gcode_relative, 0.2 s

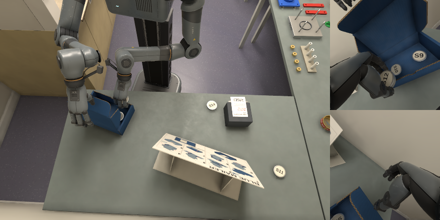R 596 -45 294, -1 0 -100, 97 23 -1, 74, tips 17 2 124, 28 92 125, 6 92 125, -17 92 121. L 427 -8 120, -7 -3 -100, -100 -2 7, 49, tips 16 -12 124, 26 -77 125, 6 -78 125, -15 -71 121. Base. Camera 826 331 1020, -40 -12 -91, -26 97 -1

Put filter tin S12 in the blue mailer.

T1 G91 G1 X0.0 Y0.0 Z0.0 A0.0 B0.0 C0.0 S74.1
T2 G91 G1 X13.4 Y-28.3 Z-4.8 A0.3 B-1.1 C-3.4 S34.2
